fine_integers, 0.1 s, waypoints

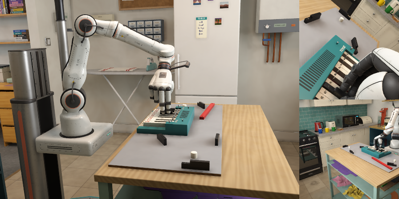R 510 69 74, -2 1 -100, 3 -100 -1, 7, tips 21 53 177, 33 82 178, 9 81 178, -15 61 79, -31 60 72. Base. Camera 766 -1240 434, -24 94 -22, 97 24 -3
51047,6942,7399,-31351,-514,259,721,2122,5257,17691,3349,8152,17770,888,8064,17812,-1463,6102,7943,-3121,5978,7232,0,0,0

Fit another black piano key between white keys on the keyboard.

51062,6962,7026,-31369,-491,265,1007,2108,5145,17662,3336,8269,17768,904,8277,17806,-1499,6154,7903,-3004,5873,7286,79,-40,3
